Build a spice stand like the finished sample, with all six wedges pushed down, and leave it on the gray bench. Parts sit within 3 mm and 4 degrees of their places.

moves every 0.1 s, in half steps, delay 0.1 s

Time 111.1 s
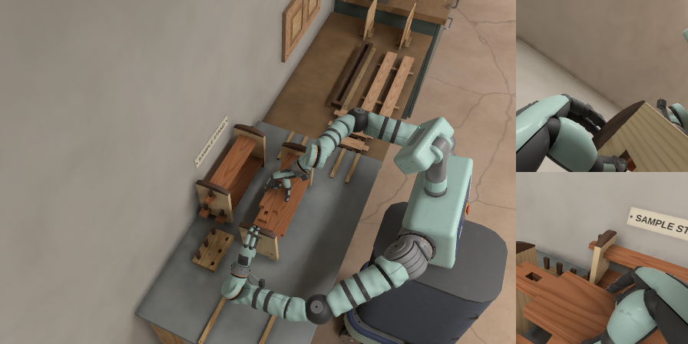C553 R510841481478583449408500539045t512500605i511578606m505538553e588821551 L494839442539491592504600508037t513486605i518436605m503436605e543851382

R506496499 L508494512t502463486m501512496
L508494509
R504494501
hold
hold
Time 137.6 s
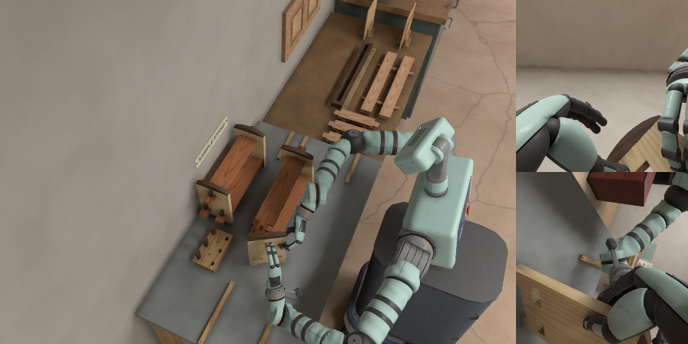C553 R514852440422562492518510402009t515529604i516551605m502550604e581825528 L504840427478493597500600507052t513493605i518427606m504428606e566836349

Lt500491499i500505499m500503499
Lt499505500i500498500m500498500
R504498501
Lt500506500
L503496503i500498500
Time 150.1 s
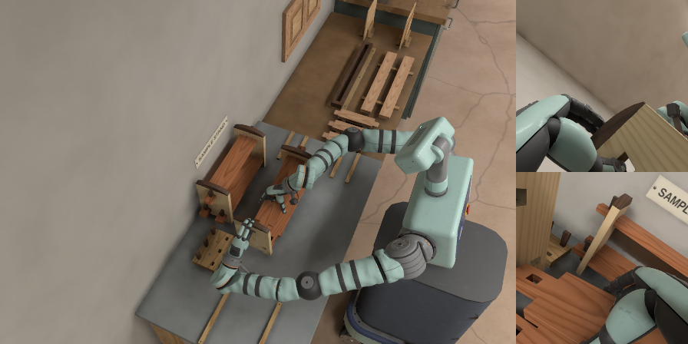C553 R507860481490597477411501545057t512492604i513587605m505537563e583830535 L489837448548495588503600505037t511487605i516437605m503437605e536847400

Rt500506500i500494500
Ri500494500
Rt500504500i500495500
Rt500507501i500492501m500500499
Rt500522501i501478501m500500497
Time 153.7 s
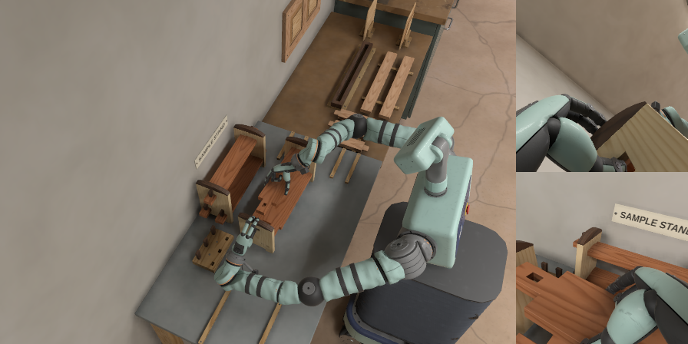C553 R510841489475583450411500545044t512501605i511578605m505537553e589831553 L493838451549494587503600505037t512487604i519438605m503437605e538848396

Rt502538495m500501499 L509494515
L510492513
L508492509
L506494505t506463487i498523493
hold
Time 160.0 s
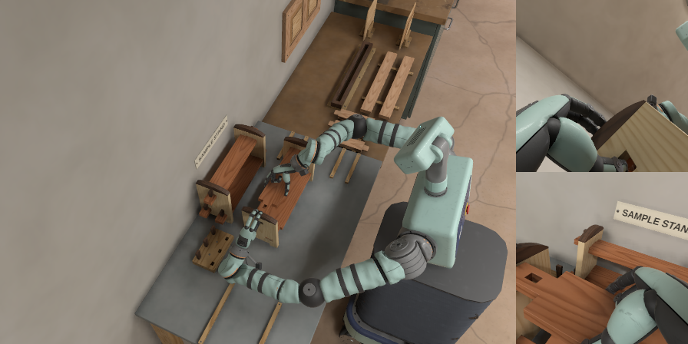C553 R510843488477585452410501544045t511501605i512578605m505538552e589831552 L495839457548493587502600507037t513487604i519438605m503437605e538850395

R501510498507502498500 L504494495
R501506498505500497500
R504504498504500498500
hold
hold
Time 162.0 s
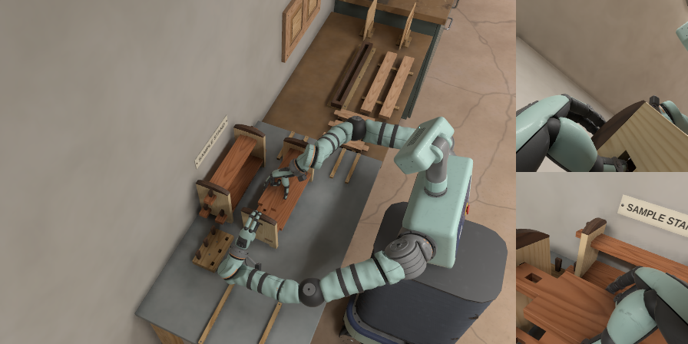C553 R509846487479587456411500545045t511500605i512578605m505538552e588831550 L495839457548493588502600506037t513487604i518438605m504437605e538850396

L508490506496500502500
R503496500 L508492506
R503498500t506538495 L506496505
R503500500 L507498503
R503500500 L507498503
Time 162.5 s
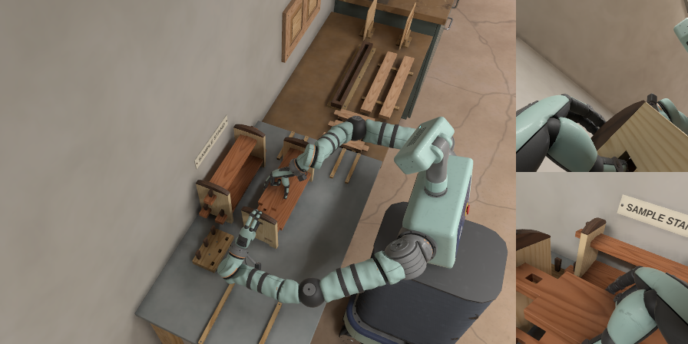C553 R509846487479587456411501545045t511500605i511578605m505538552e588831550 L495839457548496588501600504037t513487604i518438605m504437605e538849395

R504500498 L507498503
hold
hold
hold
hold
Lt501463487
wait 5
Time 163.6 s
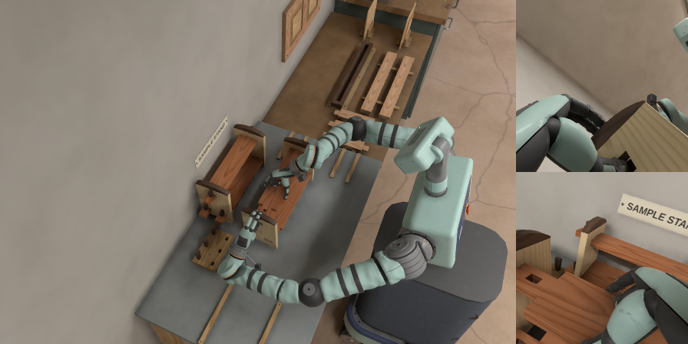C553 R509847487479588456410500545045t511500605i512578605m505538552e588831550 L495839457548496588501600504037t513487604i518438605m504437605e538850395

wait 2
Lt501464488i499522493m501512496
L507494503499500502500t500482497i499511498m501506499
Lt500501500i501500500m500500501
Li501499500m500499500
Lt500501500i500498500m500498500
Lt500501500i500498500m500498499
Lt500502500i500497500m500496500
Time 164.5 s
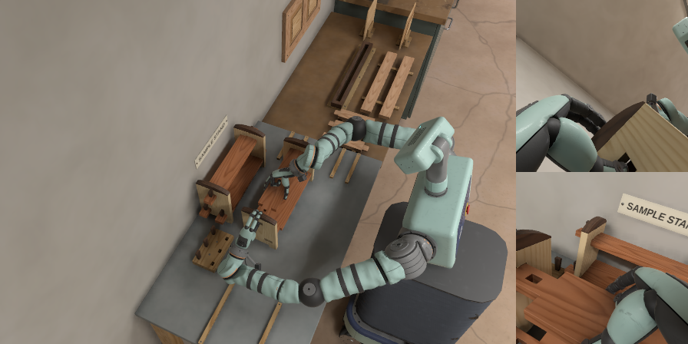C553 R510847487479588457411500545045t511501605i512578605m505538552e588831550 L495839457548497588500600503042t512490604i518436605m504435605e538849395

Lt501503500i500496500
Lt501501500i500497500
L506498505t501500500i500499500
L506500505t501499500
L506500505
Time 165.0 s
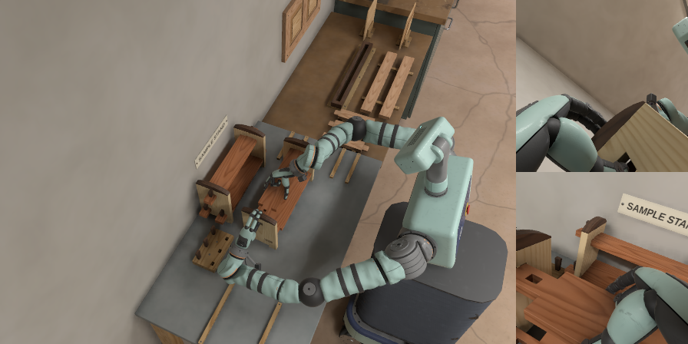C553 R510847487479588457410500545045t511500605i512578605m505538552e588831550 L495839457548497588500600503046t513491604i518432605m504432605e538849395

L506500505t500499500
L507500503
hold
hold
Lt500501501
L506498505496500502500
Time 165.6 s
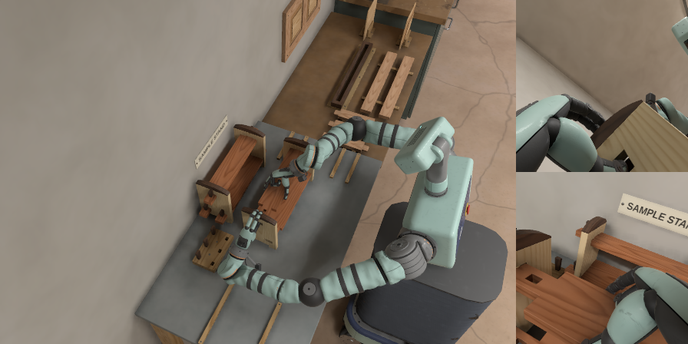C553 R510847487479588457410500545045t511500605i512578605m505538552e588831550 L495840457548497588500600503043t512488604i518432605m504432605e538850396

L505498504491500505500
L506494502485498509500
L506494499481498511500t500502500
L504492498477500512500
L503490497473500514500
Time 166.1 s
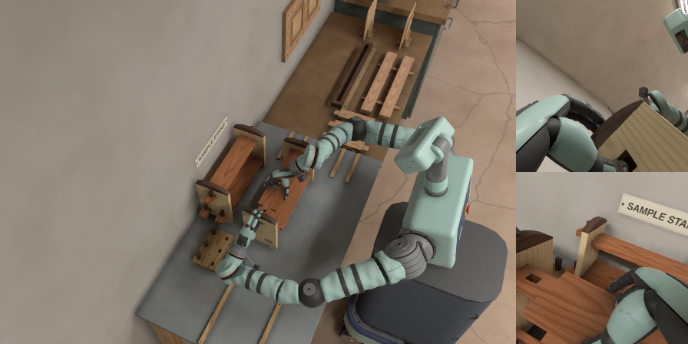C553 R510847487479587456410500544045t512500605i512578605m505538552e588831550 L495840457547511587493599491045t512489605i518432605m504432605e538846394

L504490498473500514500
L506488499476500514500
L506490499477500512500t500499500
L504492501482500509500
L504494501491498505500
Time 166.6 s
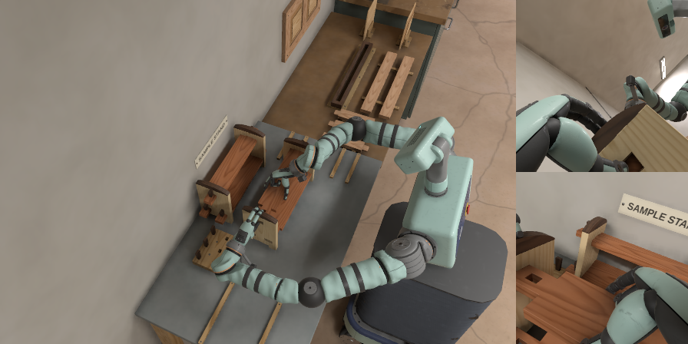C553 R510847487479587456410500544045t512501605i512578605m505538552e588831550 L495839457545537582481593468045t512489605i518432605m504432606e536838390

L504494501
Li500502500m499501500
hold
Lm500501500
hold
L504498501
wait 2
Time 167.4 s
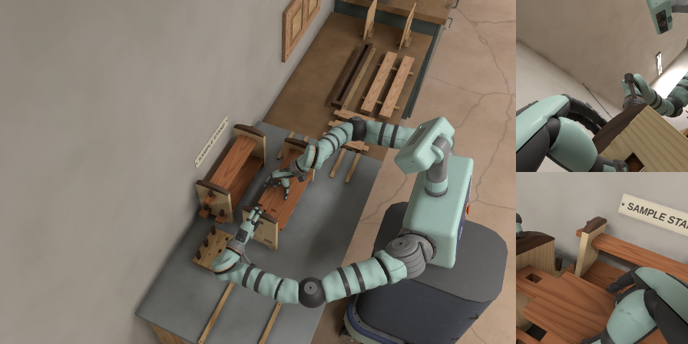C553 R510847487479587456410500544045t512500605i512578605m505538552e588831550 L495839457543539581480592466044t513489605i518432606m504432606e536837390

L504494501i500502499
L504490501t500502499i500500499m500499499
L503484497t500502500
L500482490i500498500m500498500
L498484477
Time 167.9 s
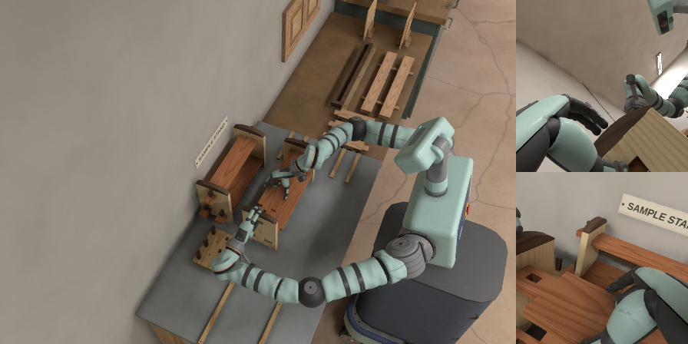C553 R510847487479587456410500544045t512500605i512578605m505538552e588831550 L494838456543539581480592466046t512490604i518433605m504431605e536836390

L495490468500498497500i500498501
L505496463498492490500
L516500461500484484500e526498436
L525500463501478480500
L528502466503474477500
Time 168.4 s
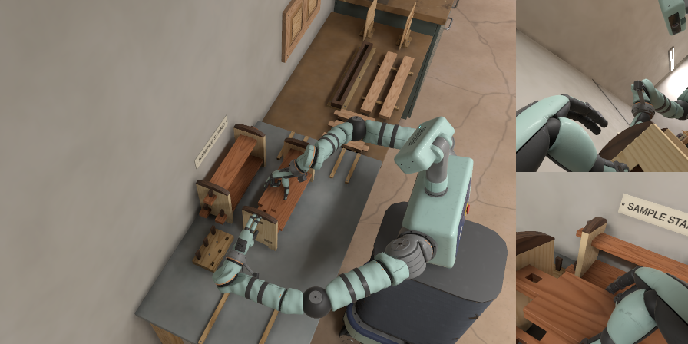C553 R509847487479587456410500544045t512500605i512578605m505538552e588831549 L494837447539536585491593464048t512491605i518430606m504430605e539835381

L527504470503472477500
L524504476505472478500
L524504480505472478500
L521504484504470480500
L520506488502470478500
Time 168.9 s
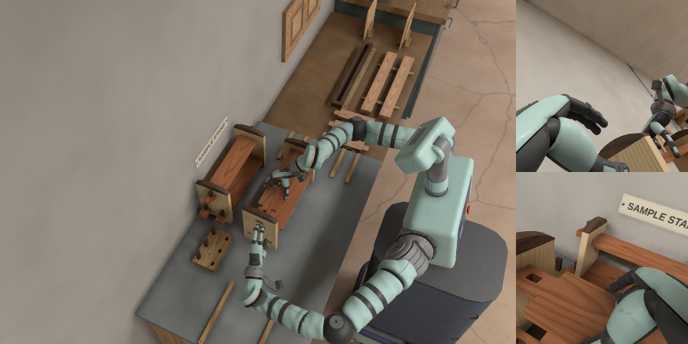C553 R510847487479587456410500544045t513500605i512578605m505538552e588831550 L500839440522526594521593469048t512491605i518430606m504430605e553831360

L518508491502472478500
L517508495502472478500
L517506498502472478500
L516504500502472478500
L513504503502472478500
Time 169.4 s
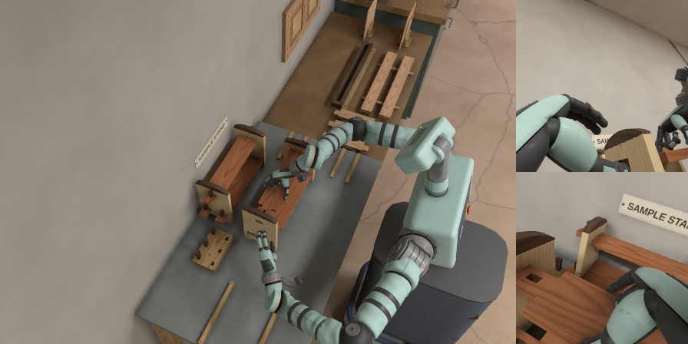C553 R510847487479587456410500544045t513500605i512578605m505538552e588831550 L503841438500523597547586480048t512491605i518430606m504430605e563823351

L511502506503472477500
L507502508503472477500
L504502508500472477500
L499506507499472476500
L497510507497474475500
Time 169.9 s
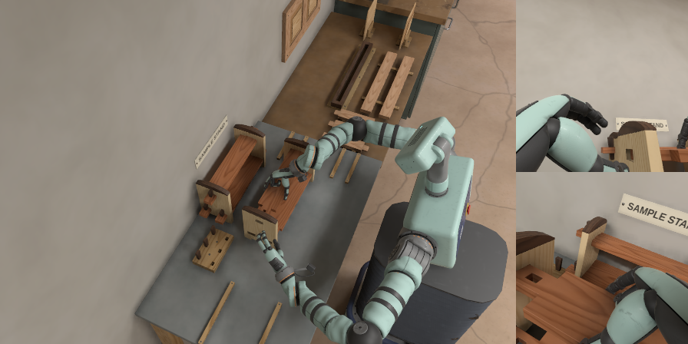C553 R510847487479587456410500544045t513500605i512578605m505538552e588831549 L503844440477524594570572498048t512491605i518430606m504430605e568815349

L494516508493476474500
L490520510489480473500
L487526510487486472500
L484530513485494470500
L483530517484502469500
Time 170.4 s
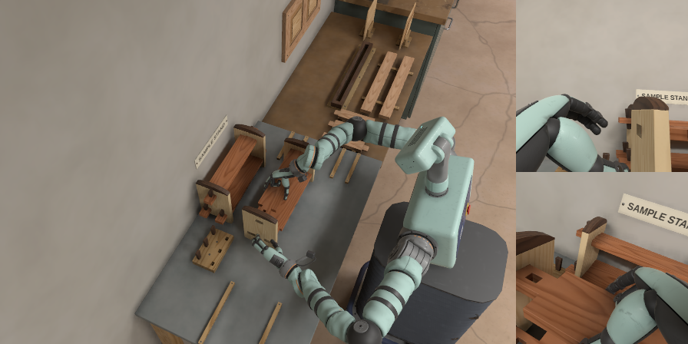C553 R510847487479587456410500544045t513500605i512578605m505538552e588831549 L500851442471539587584554504048t512491605i518430606m504430605e567815349

L484526520485510470500
L485524521488516470500
L485518521491520472500
L486514520493524474500
L489512520492526475500
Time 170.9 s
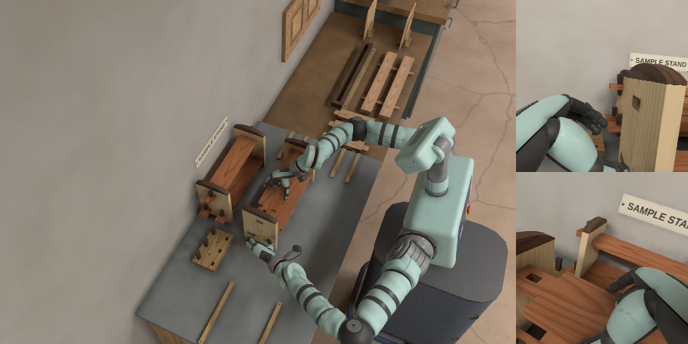C553 R510847487479587456410500545045t513500605i512578605m505538552e588831549 L496859448496553585595528487048t512491605i518430606m504430605e562819352

L489512520492526475500e472534521
Rt503538495i504461494 L489514520492524475500e467538528
L491516518490522477500e468530530
L495512516491518482500
L500506513493512489500
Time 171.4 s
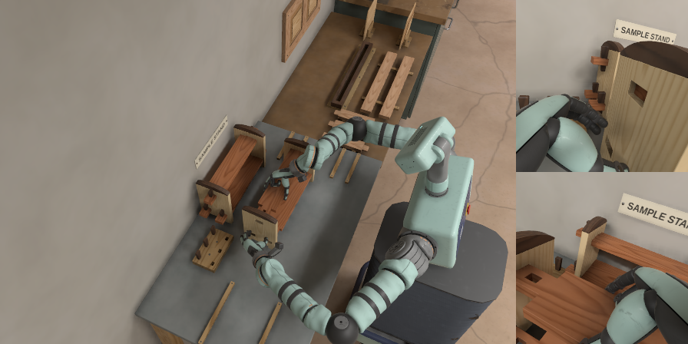C553 R509847487479587456411500545045t513500605i513578606m505538552e588831549 L493864453527556578593505464048t512491605i518430606m504430605e555826358

L504502511
L508498512
L512496517500500500500
L515496520
L515498523
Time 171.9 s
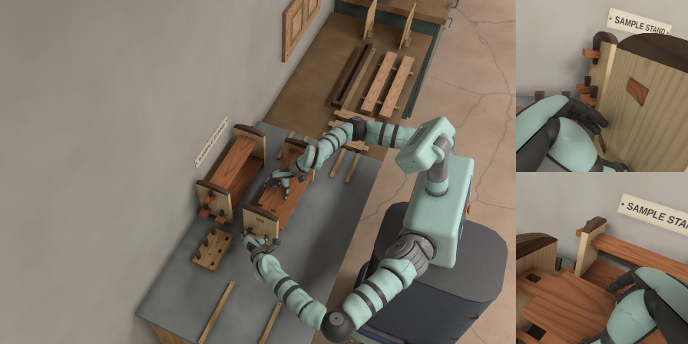C553 R509847487479588457411500545045t512500605i513578606m505538552e588831549 L494865456532557575592501460048t512491605i518430606m504430605e552827361

L515496525
L517496527t502500500
L517498527i500501500
L517498527
L518498525t503500500
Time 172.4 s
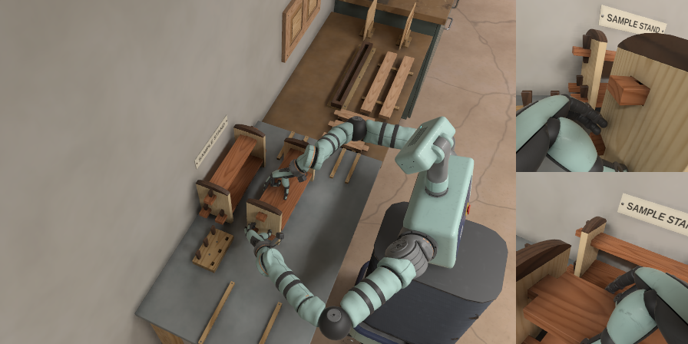C553 R509847487479588457411500545045t512501605i513578605m505538552e588831550 L497865462532557576592501461048t511491605i517430606m504430605e550826363

R503496500 L515498523i501501500
L513496518
L510496516
L508496512t503500500
hold
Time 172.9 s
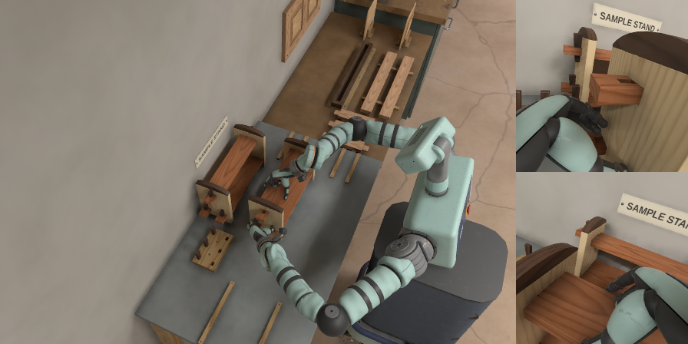C553 R509847487479588457411500545045t512500605i513578605m505538552e588831550 L499865466532557575592501460048t512491604i517431605m504430605e549825365

Lt504500500
hold
Li501502500
Rt505538495
Lt504500500
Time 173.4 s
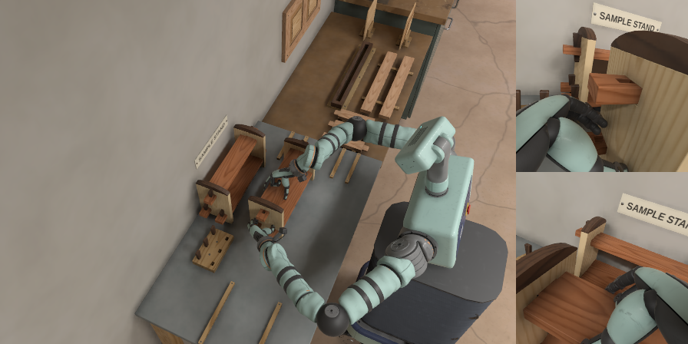C553 R510847487479587457411501545045t512500605i513578605m505538552e588831550 L500865466532557576592501461048t512491604i518430605m504430605e549825365

L503492500
Rt504529498i502470497 L501488493
Rt501510501i500490501 L495480483
Rt499500500i499500500 L489476473t500499500i500499500
Rt499499500i500501500 L477474458t498500500
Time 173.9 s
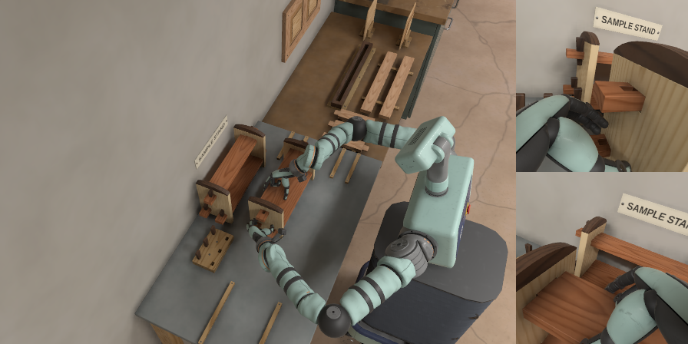C553 R509847487479587456411500545046t512500605i513579605m505538552e588831549 L498862463532557575592501460047t516491604i518432605m504430605e550824364

Rt500499500i500502500 L463476450500502500500t497500500
R503494503t500498500i500502500 L445476450500504500500
R505490507t500495500i500505500m500500502 L434476454499504502500e485534519
R508478512t501493499i501507499m500499505 L445478466499504502500e481536523
R512466517t501494499i500506499 L462484480500502500500e484530523
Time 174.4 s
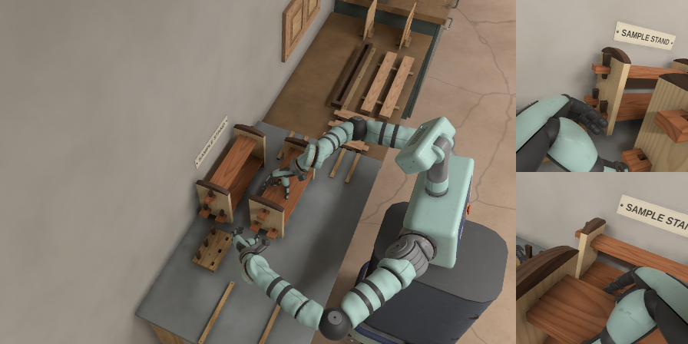C553 R510846488479587456411500545054t511495605i512585605m505538553e588831550 L484857451534557574591501458048t513491604i518431605m504430605e550828363

R519456528501500498500m500500505 L482488491e489518517
R528452538504498498500m500500505
R541452554507498498500t500499500
R550454569510498498500m500499503
R555458575513498497500
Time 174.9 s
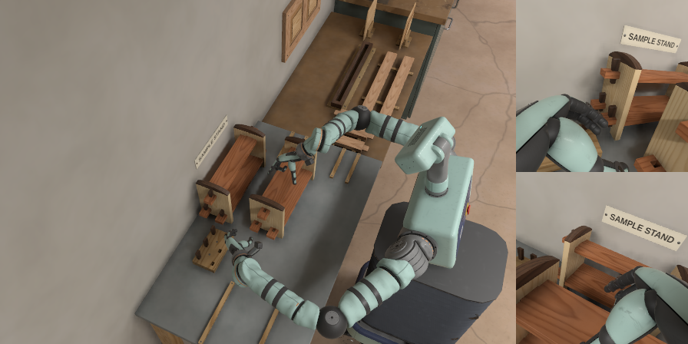C553 R517835498480589460410500544060t512490603i513589604m505537561e591825557 L481855448535557574590501457048t513491604i518431605m504430605e548832366

R560462579511498496500m500500501
R564466580511498496500m500500501
R565470578512498494500
R565472578513498493500
R567474580513498493500
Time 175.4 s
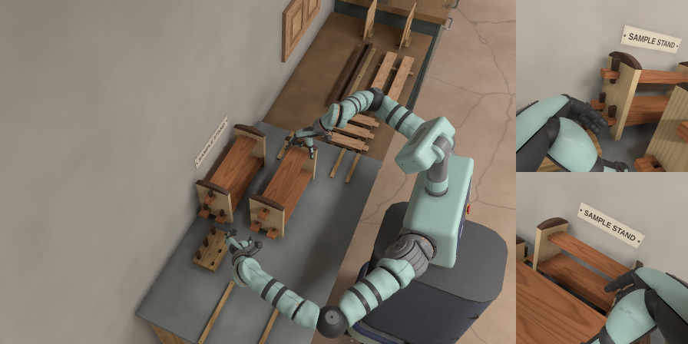C553 R533826520483594469409497542060t512490603i513589604m505537562e605817574 L481855449535557574590501457048t513491604i518431605m504430605e548832366

R568480581512498494500e565490547
R568482581512498494500
R568486581512500492500
R570486579512500492500
R571488578513500493500
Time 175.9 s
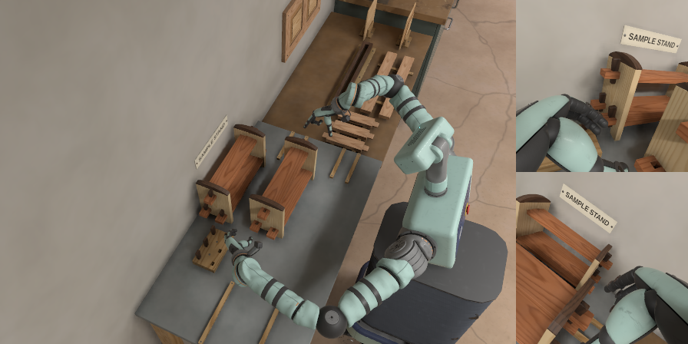C553 R551822542488597480409497541060t512490603i513589604m505536562e624813587 L481855449535557574590501457048t513491604i518431605m504430605e548832366

R572490579513500493500
R571490581513500490500e580496519
R570492579513502490500
R569492577515502491500
R567492570515502491500
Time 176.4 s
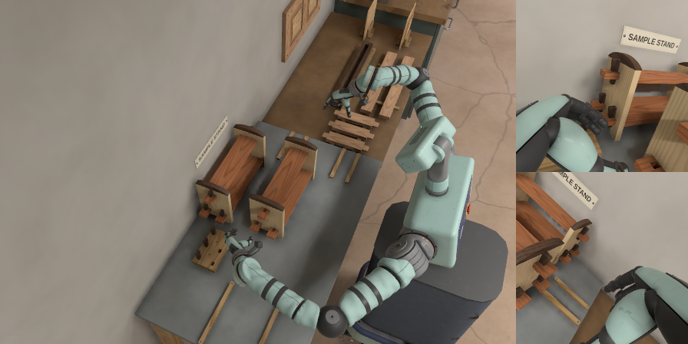C553 R570820563495600492409498541060t512490603i513589604m505536562e649810593 L481855449535557574590501457048t513491604i518431605m504430605e548832366

R551492554512502492500
R535494536508502493500
R517496517
R506498505501500498500
hold
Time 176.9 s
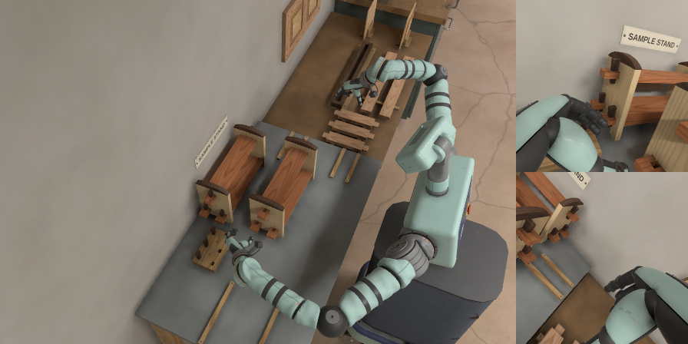C553 R580819574500600500409500542060t512490603i513589604m505536562e664806592 L481855449535557574590501457048t513491604i518431605m504430605e548832366

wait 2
L503496500
R501498498 L501496498
L498496499
R501498498
hold
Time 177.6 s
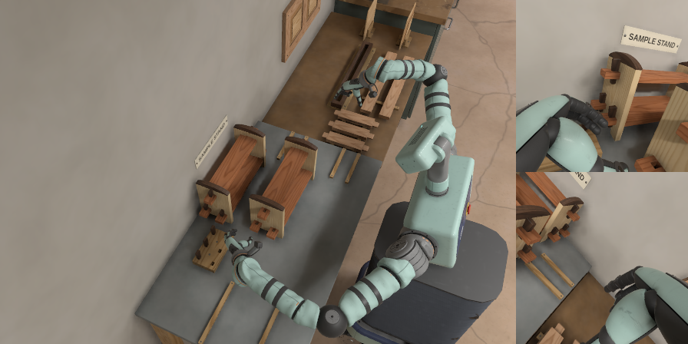C553 R580819574500600500409500542060t512490603i513589604m505536562e664806592 L480855449535557574590501457048t513491604i518431605m504430605e548832366

hold
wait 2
B500506500
B500518500
B501532500
B501544500
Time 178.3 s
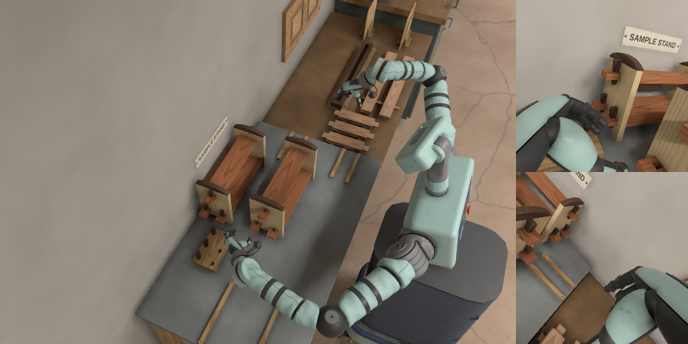C553 R579820573500600499409500542060t512490603i513589604m505536562e662806589 L480854447535558574590501457048t513491604i518431605m504430605e547832363

R494492485 B501553500
B501558499
B501559499
B501555500
B501547500
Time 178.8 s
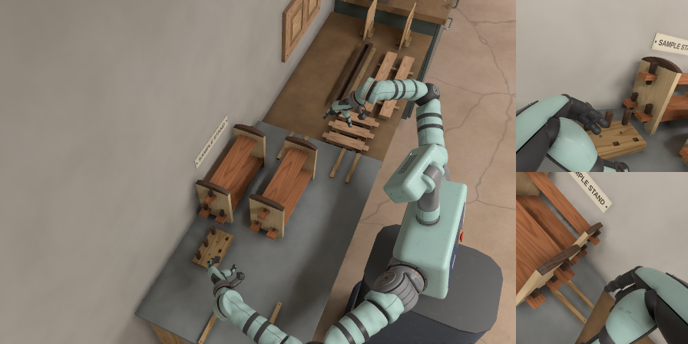C553 R566819545500600500409500542060t512490603i513589604m505536562e650806563 L466855420535557574590501457048t513491604i518431605m504430605e534832338

L505496504 B500536500
B500523500
hold
hold
hold
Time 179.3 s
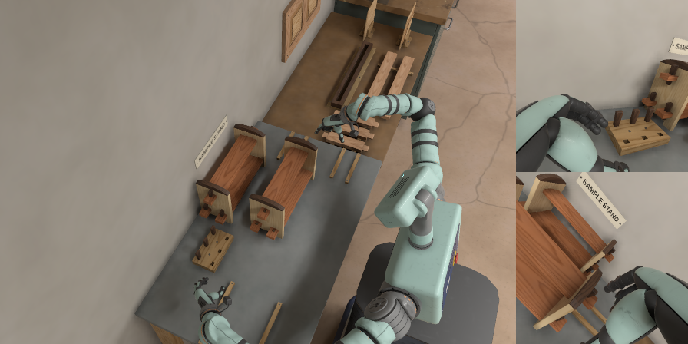C553 R559819529500600501409500542060t512490603i513589604m505536562e643806548 L459855404535557574590501457048t513491604i518431605m504430605e527832322

hold
hold
hold
hold
hold
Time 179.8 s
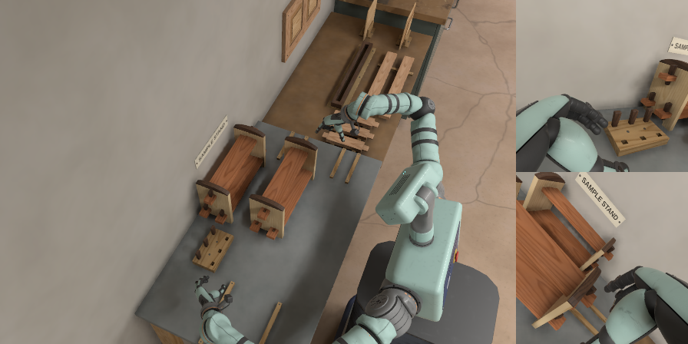C553 R559819530500600500409500542060t512490603i513589604m505536562e643806548 L459855405535557574590501457048t513491604i518431605m504430605e527832323

hold
hold
Li499499500m500501500
Lt500504501i499494501m500508498
Lt500511501i497487501m500522486
